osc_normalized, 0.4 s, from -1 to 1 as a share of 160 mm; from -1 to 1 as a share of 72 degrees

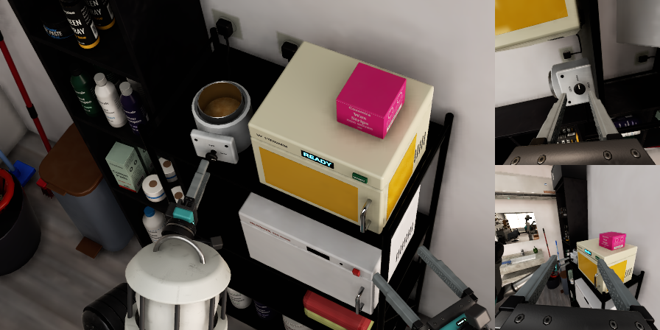R 373 -118 327, 22 97 -7, 96 -23 -15, 80. L 390 415 46, 90 43 -1, -6 11 -99, 42. Camera -64 -382 1445, 32 44 -84, 68 -72 -12

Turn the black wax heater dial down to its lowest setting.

[0.000, 0.000, 0.000, 0.000, 0.000, 0.000, -1.00, 0.168, 0.069, -0.005, 0.000, 0.000, 0.004, -0.01]
